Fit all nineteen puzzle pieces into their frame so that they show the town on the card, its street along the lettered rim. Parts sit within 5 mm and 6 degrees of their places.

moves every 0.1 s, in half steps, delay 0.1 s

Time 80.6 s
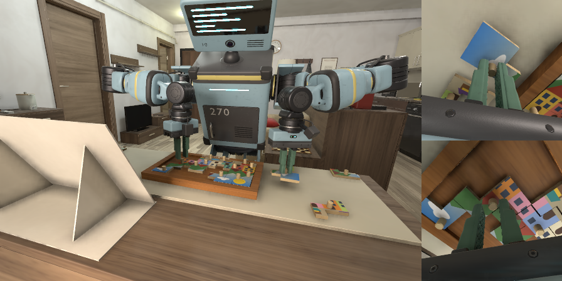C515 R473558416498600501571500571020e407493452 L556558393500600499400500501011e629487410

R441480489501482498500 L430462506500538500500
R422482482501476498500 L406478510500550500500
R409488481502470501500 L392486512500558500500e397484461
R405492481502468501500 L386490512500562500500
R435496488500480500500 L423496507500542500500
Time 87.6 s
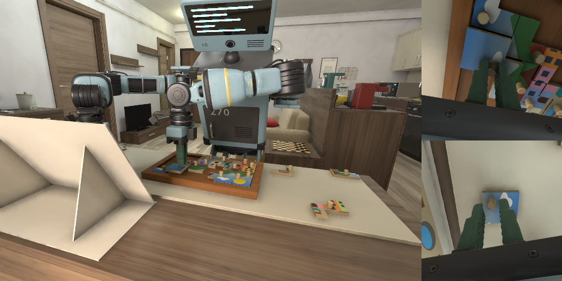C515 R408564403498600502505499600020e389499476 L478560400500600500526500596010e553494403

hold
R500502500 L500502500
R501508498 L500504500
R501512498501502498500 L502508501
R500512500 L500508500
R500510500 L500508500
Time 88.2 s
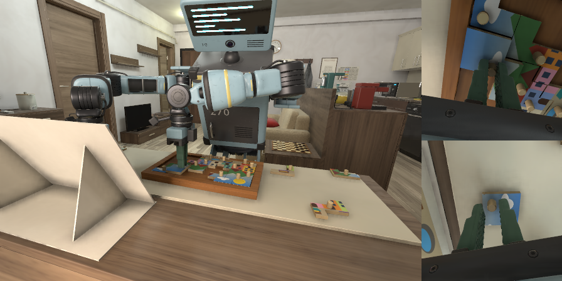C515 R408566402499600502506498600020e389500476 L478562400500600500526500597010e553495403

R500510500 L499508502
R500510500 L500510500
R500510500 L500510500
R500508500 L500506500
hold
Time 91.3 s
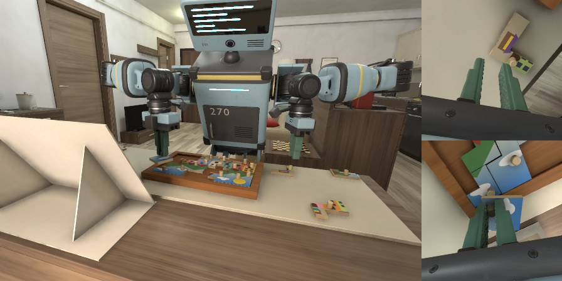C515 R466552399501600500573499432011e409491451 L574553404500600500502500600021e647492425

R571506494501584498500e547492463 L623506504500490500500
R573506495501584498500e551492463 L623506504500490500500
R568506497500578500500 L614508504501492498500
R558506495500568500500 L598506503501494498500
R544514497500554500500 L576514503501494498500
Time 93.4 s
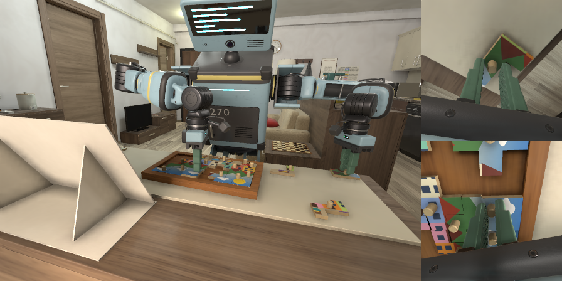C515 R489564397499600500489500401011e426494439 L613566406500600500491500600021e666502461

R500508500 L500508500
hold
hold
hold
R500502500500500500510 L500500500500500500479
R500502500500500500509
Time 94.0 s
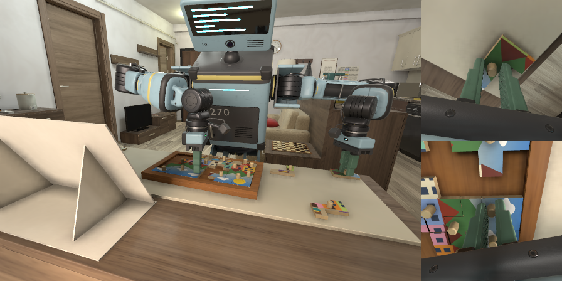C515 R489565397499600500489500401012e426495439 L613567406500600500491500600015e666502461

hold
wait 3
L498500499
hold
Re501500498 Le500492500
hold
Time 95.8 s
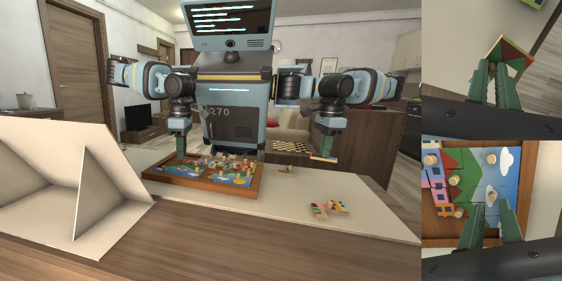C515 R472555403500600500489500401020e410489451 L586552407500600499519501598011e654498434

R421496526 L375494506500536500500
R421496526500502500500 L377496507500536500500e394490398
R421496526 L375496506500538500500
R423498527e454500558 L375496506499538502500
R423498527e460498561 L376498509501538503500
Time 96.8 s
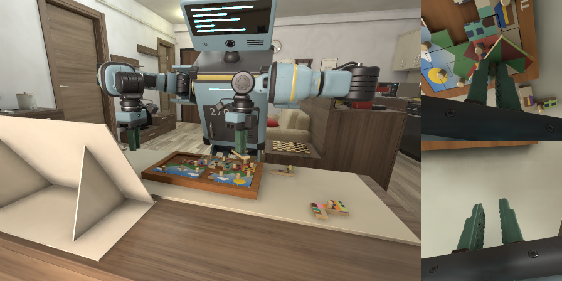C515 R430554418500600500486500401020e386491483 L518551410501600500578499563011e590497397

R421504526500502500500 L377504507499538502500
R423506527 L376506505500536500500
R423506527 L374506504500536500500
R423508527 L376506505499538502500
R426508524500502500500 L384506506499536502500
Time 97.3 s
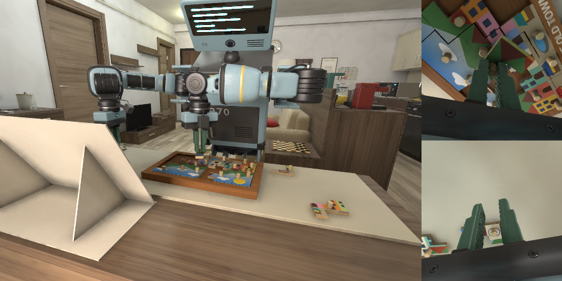C515 R409555425501600500485501401020e381495498 L484553412501600500595499532011e556498402

R437506521e493502537 L398506504497530501500
R449510518e496500527 L418510500497524501500
R463524511 L443516499499518502500
R479532507 L466524497499510502500
R490532502 L487530496499504502500
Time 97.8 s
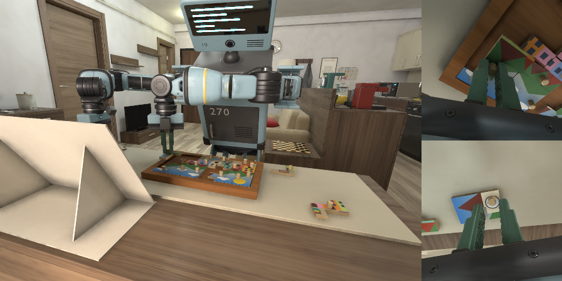C515 R395560430501600501484501401020e380496505 L462556413501600500600499509011e537500411

R498524499 L499528497
L501514498
hold
hold
hold
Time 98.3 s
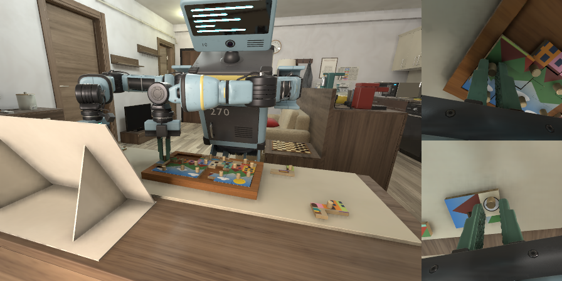C515 R394564430501600501484501401020e380497505 L461560413500600499600500508011e537502412

R502504501 L503504499
R502510501 L503508499500502500500
R502512501 L501510498
R500510500 L500508500
R500510500 L500508500
R500510500 L500510500
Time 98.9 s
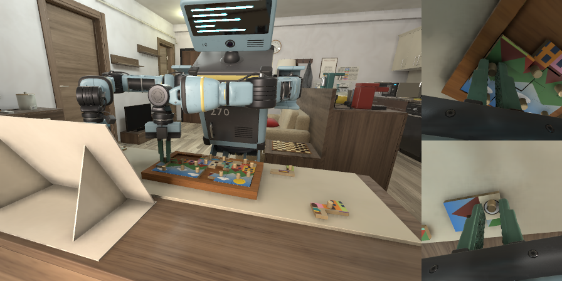C515 R394566430501600501484501401020e380498505 L461562413500600499600500507011e537504411

R500510500 L500510500
R500510500 L500508500
R500508500
L500502500
hold
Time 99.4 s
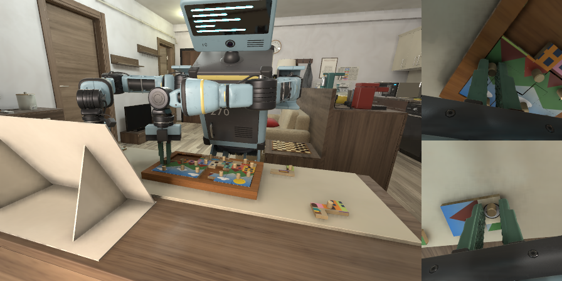C515 R394568430501600501484501401020e380498504 L461564413500600499600500507011e537504411

hold
R500500500502500501480 L500502500500500500510
hold
hold
hold
hold
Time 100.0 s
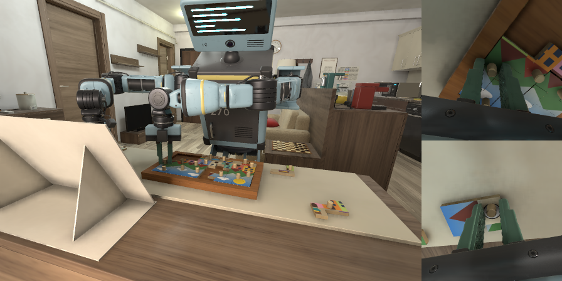C515 R394568430500600501484501401016e381498504 L461564413500600500600500507021e537505411

hold
R500488500 L500490500
R499464502 L500472500
R507444499497494501500 L507462495
R522440495500482500500 L524468487
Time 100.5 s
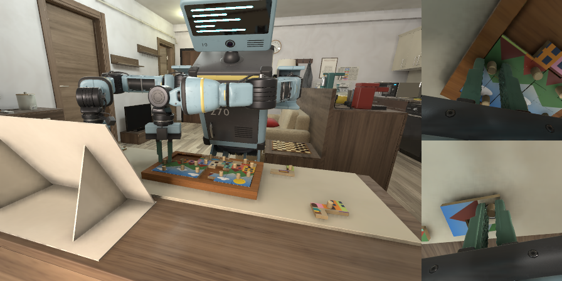C515 R394563430500600501485501401011e380497505 L461560413500600499600500507021e538502411

R544450488502464501500 L547476476500498500500
R569468480502444501500 L572482461
R587482475502428501500e509480449 L591486453500498500500e591486455
R597490474502418501500e514478438 L606490447500498500500e608486456
R601492471500414500500e518486431 L609492444502496501500
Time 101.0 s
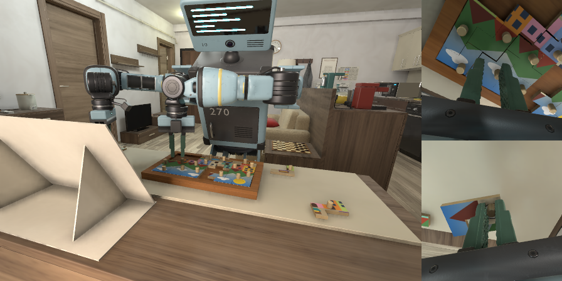C515 R411554425499600502532502405011e383492494 L479555404500600499600500509021e558498401

R603494470500414500500e521490428 L612494443
R602494472502414501500e528490424 L611496445501498498500
R604496473503412499500e534490421 L609496444501498498500
R604498473501412498500e541490420 L610498442500496500500
R601498471501414498500e544492422 L610498442
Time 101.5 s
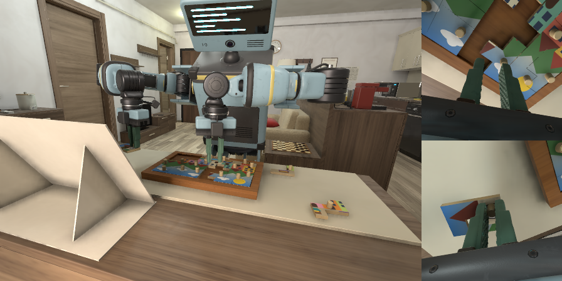C515 R439552418498600502591503459011e391490473 L509553389499600499599501511021e588498396

R602500472501414498500e552496421 L611500445501498498500
R602502472501414498500e560500422 L609502444501498498500
R602504472500414500500e562502426 L609506444500496500500
R602504472501414498500e567502430 L609506444
R603506470501412498500e575504432 L611506445498496499500
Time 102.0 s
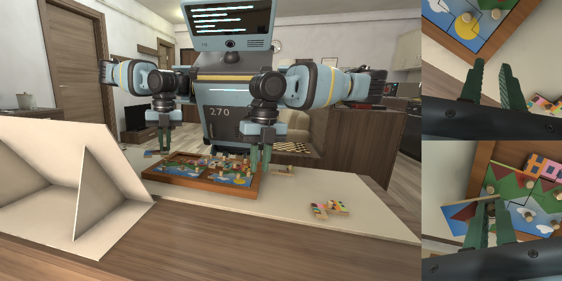C515 R466552410497600502592502538011e407489452 L539554374499600499599501514021e614498401

R603508470501412498500e580506436 L612506443
R598508472501418498500 L604508446501498498500
R585508476501428498500 L591508453501498498500
R565508480499444497500 L571512463
R546518487499460497500 L550524475500498500500
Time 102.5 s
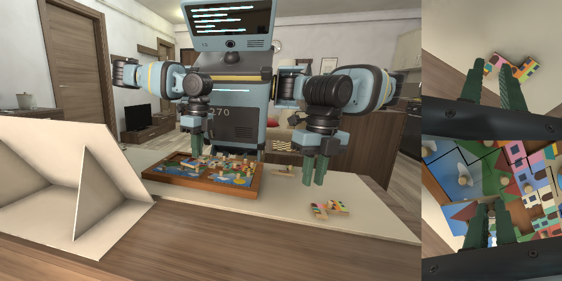C515 R492554403498600502542499591011e427492439 L566556360499600499599501516021e628500408

R530526492498474499500 L532534484
R512532497 L514534494
R501528498500498500500 L502524496
hold
hold
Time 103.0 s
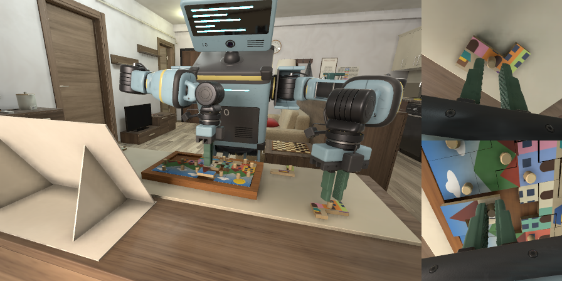C515 R497561401498600501527499596011e431496437 L572563357499600500599501517021e629503409

L499500502
R500500500
R500502500 L500502500
R500504500 L500506500
R500508500498500499500 L502508501501500498500
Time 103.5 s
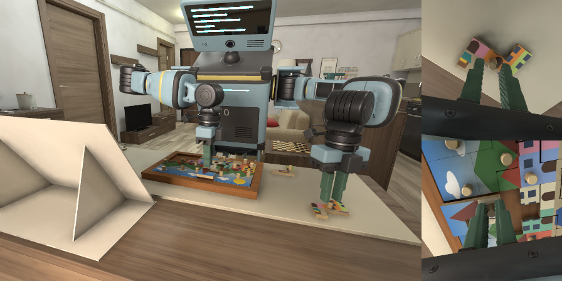C515 R497561401498600501527499596011e431496437 L572563357499600499599501517021e629503409

R500510500 L502510501
R499508502 L500510500
R499508502 L500510500
R500510500 L500510500
R500510500 L500510500
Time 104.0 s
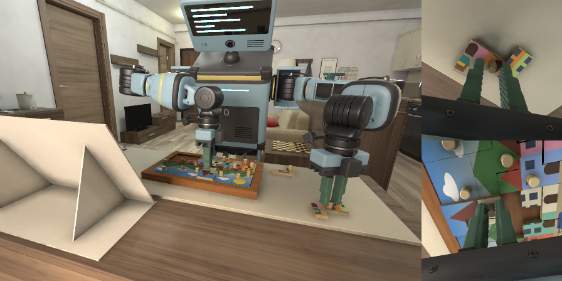C515 R497564402498600500527500596011e430497437 L572566358500600500599500517021e629504409

R500506500 L500508500
L500504500
hold
hold
R500502500500500500510 L500500500500500500479
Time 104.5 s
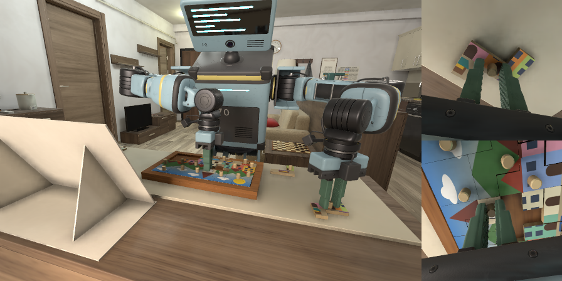C515 R497565402499600500527500596011e430498437 L572567358500600500599500517021e628504409

hold
hold
hold
R500490500 L500488500
R500470500 L500464500
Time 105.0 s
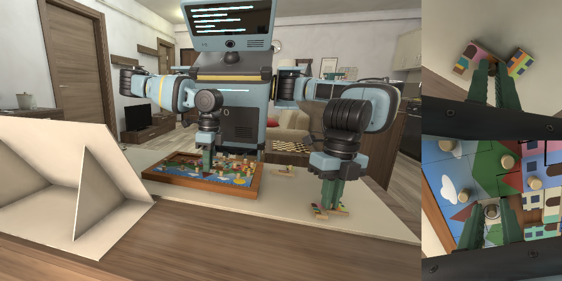C515 R497564402499600501527500596021e430498437 L572566358500600500599500517011e628504409

R493460505 L493444505500494500500
R477466516 L480442515500480500500e498472499
R456476527 L459450529500462500500e488474492
R433482543e435482538 L440468547500444500500e481484489
R416486555 L425484559502430501500e474494485
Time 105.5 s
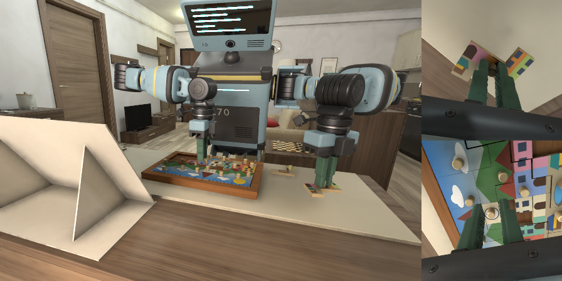C515 R488557407499600500527500596021e420493442 L564554364500600500591500542011e627499408

R410486559 L419488563502424501500e467496482
R406496561 L418494565500420500500e459494480
R406494561502498501500 L416494564500418500500
R406494561 L413492565499418502500
R403500562 L414498567502418501500
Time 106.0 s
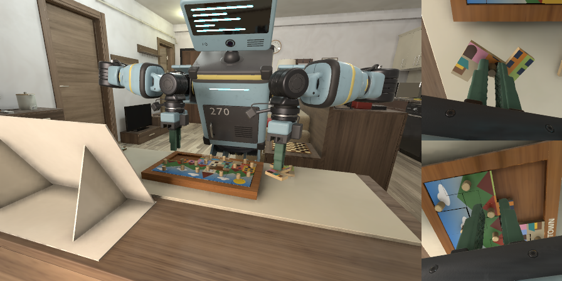C515 R463554423499600501526500596021e398491463 L542552381500600500539500592011e615497402

R401496563 L412496567502416501500
R403498564 L414500567500416500500e427490481
R403500562 L414500567500416500500
R401502563e460510625 L411500570500414500500
R400502565e469510634 L409502569502412501500
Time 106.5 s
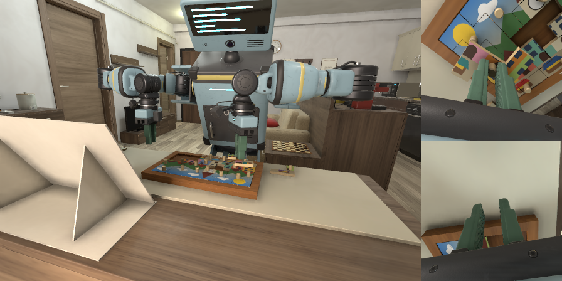C515 R437554440499600501526500596021e382494495 L518551399500600500463500593011e594496397

R396504568 L408504571499410502500
R396506568 L408506571499410502500
R397508566502498501500 L408508571500412500500
R398508564 L408508571502412501500
R407508560 L419506563502420501500
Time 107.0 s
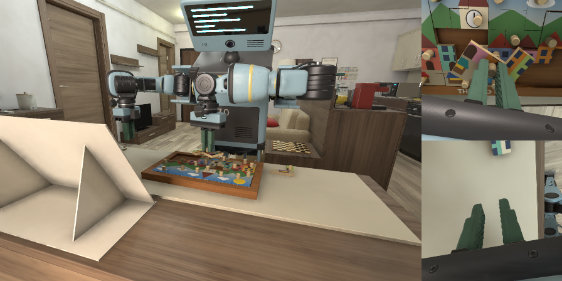C515 R409555458499600501525499597021e382500530 L492553418500600500407500536011e566496399

R419508552499500502500 L431506556500432500500
R440516538 L449512542500448500500
R459530525e513512533 L465520527499464502500e472506511
R481534513 L481528513499480502500e480508508
R494530504 L491532505
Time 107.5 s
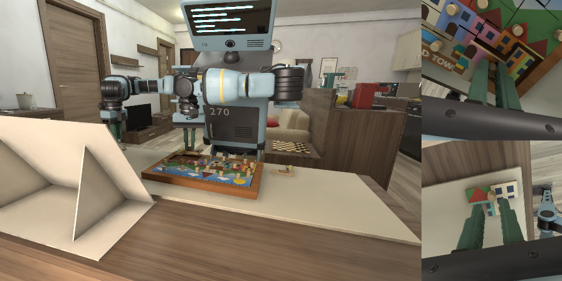C515 R394561468499600501525499597021e386503544 L480557427500600500400500494011e552498403

R499520502 L500524500
hold
hold
hold
L498500499
R501506498 L498504499
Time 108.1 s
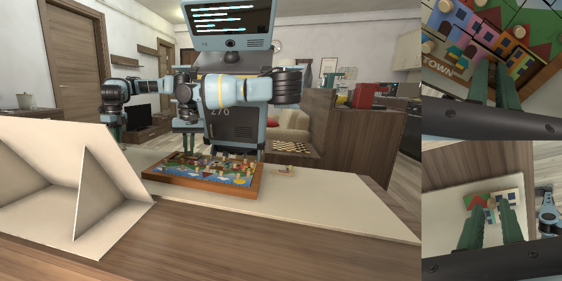C515 R394564468499600501525499597021e386502544 L480560427500600500400500493011e552499403

R501510498 L498506499
R500510500 L500508500
R500510500 L500508500
R500510500 L500510500
R500510500 L500510500
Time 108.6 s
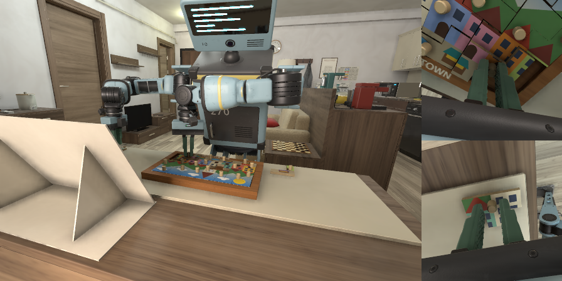C515 R394566468499600501525499597021e386502543 L479562427500600500400500493011e552501403

R500510500 L502508501
R500508500 L502506501
L500504500
L500502500
hold
hold
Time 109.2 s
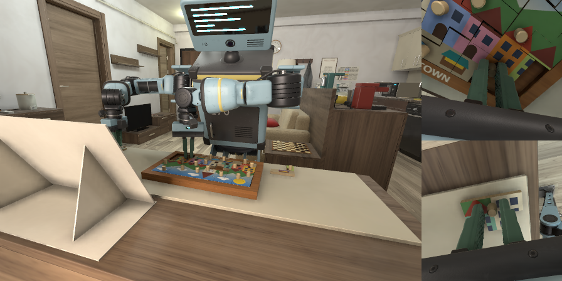C515 R394568468499600501525499597021e385502543 L479564427500600500400500493011e552501403

R500500500501500498479 L500502500500500500510
hold
R500500500500500500500
hold
R500490500 L500492500
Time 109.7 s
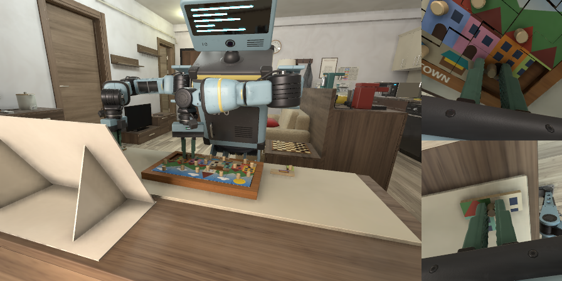C515 R394568468499600501525499597011e385502543 L480564427500600500400500493021e552502403

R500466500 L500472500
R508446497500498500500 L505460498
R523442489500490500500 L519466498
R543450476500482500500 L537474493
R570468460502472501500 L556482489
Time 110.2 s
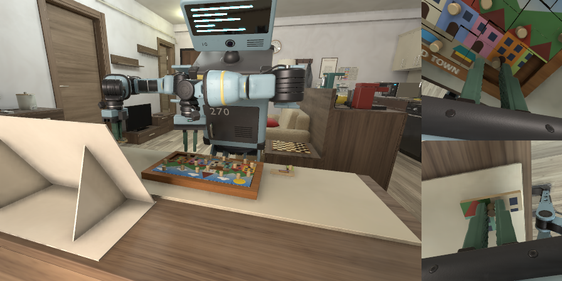C515 R399556465499600501519499598011e384501541 L484556427500600500400500493021e556497402

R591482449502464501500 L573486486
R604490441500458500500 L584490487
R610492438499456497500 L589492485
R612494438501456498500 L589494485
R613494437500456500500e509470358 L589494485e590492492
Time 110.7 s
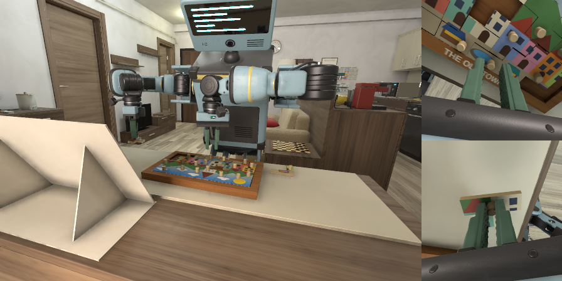C515 R426552450498600501481498598005e380497510 L506553423499600500400499493021e578496397

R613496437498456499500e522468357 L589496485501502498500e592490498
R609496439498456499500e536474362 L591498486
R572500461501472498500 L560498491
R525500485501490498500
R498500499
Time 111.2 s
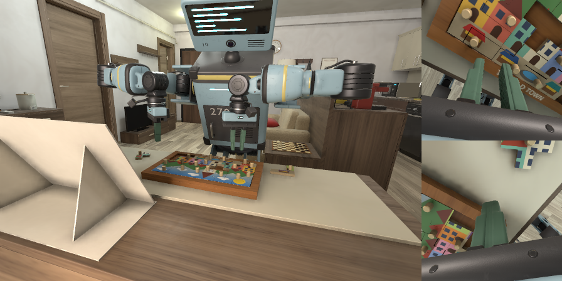C515 R448552438498600501453498588000e386492483 L524553421499600500400499494021e596495397

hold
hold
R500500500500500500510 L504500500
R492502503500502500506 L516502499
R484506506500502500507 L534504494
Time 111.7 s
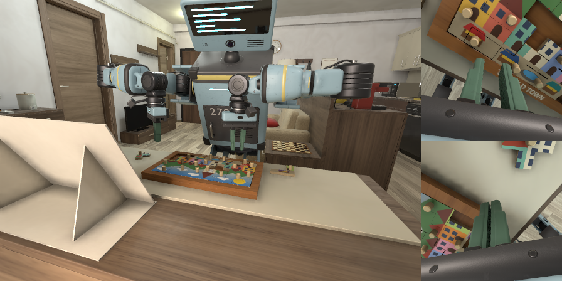C515 R447552438499600501453499588002e386492484 L524553421500600500400500494021e597495397

R475512510500504500500 L558510490
R466514515500506500509 L578512486
R460516518500506500500 L592512484
R456516519499506502507 L598510485e612504543
R454512518499506502500 L603506485e615500556
